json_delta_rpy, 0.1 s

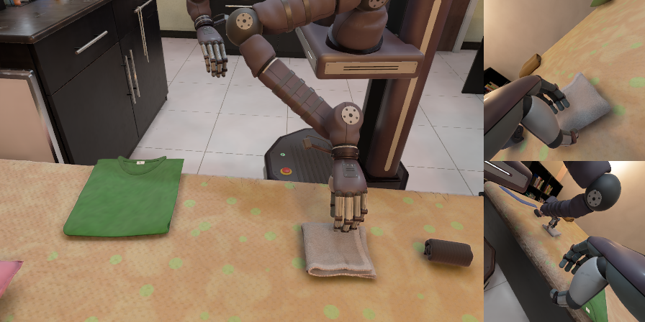R 480 88 220, -9 28 -96, -31 90 30, 45, tips 15 12 140, 21 72 141, 4 72 140, -12 73 136, -27 75 121. L 184 610 50, 1 20 -98, -6 -98 -20, 45, tips 15 -11 140, 21 -71 140, 4 -72 140, -13 -71 136, -27 -73 121. Camera 434 1229 690, -2 -80 -59, -100 3 0

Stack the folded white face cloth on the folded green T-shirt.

{"left": {"position": {"x": 0.3, "y": 0.1, "z": -6.0}, "grip": 0.34, "thumb": {"thumb_x": -0.5, "thumb_y": 4.6, "thumb_z": 0.9}, "index": {"index_x": 0.0, "index_y": -3.0, "index_z": 1.2}}}
